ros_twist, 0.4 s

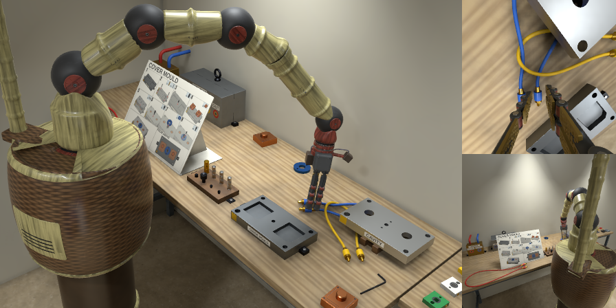R 421 -563 44, -18 2 -98, -89 -43 16, 30. Base. Camera -918 -949 1058, 76 39 -53, 47 -88 2

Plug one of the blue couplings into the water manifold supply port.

twist: {linear: {x: -0.004, y: -0.001, z: -0.042}, angular: {x: -0.01, y: 0.00, z: 0.00}}
gripper: {position: 0.030}
cmd_vel: {linear: {x: 0.000, y: 0.000}, angular: {z: 0.000}}
